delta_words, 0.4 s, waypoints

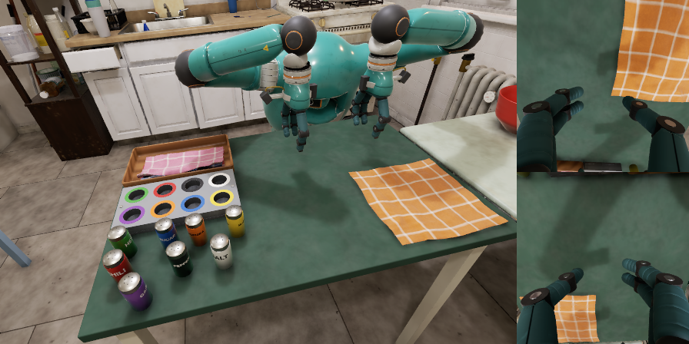R 71 352 586, 0 100 1, -21 -1 98, 55, tips 0 -37 146, 12 35 147, -12 35 147. L 265 350 625, 0 100 0, 21 0 -98, 56, tips 0 37 146, 12 -35 147, -12 -36 147. Base. Camera 480, -4 61 79, 100 6 0

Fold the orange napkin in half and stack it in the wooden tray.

R right 130 down 30 near 75 tipaway 0 open 32t500484500i500517500m500516500 L right 132 down 31 near 75 tipaway 0 open 32t500516500i500484500m500484500 B500500500
